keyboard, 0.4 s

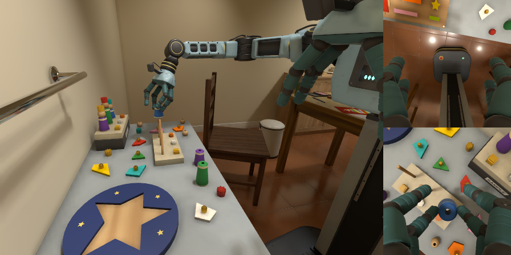R -132 204 688, -30 87 -40, -80 1 60, 42, tips 19 -29 131, 19 29 131, -19 22 134, -19 -21 133. L 188 72 238, 0 100 0, -39 0 92, 112, tips 19 66 131, 19 -66 131, -19 -66 131, -19 66 131. Base. Camera 368, 1 39 92, 100 -2 0

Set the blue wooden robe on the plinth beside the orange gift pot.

R> f2
